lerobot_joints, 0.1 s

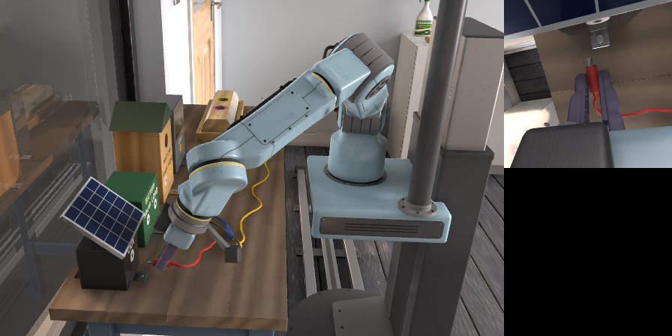R joints -81 57 -42 72 1 51 38, 459 555 52, 47 0 -88, 1 -100 0, 11. Torso joints 466. Base. Camera 287 1250 553, 4 -90 -43, -100 -5 2
{"j1.pos": -81.5, "j2.pos": 57.5, "j3.pos": -41.8, "j4.pos": 71.5, "j5.pos": 0.8, "j6.pos": 51.3, "j7.pos": 37.7, "grip.pos": 15, "t1.pos": 465.8, "forward.pos": 0.0, "left.pos": 0.0, "turn_left.pos": 0.0}

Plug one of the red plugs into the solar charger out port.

{"j1.pos": -80.9, "j2.pos": 57.2, "j3.pos": -41.6, "j4.pos": 71.7, "j5.pos": 0.8, "j6.pos": 51.0, "j7.pos": 37.3, "grip.pos": 0, "t1.pos": 465.8, "forward.pos": 0.0, "left.pos": 0.0, "turn_left.pos": 0.0}
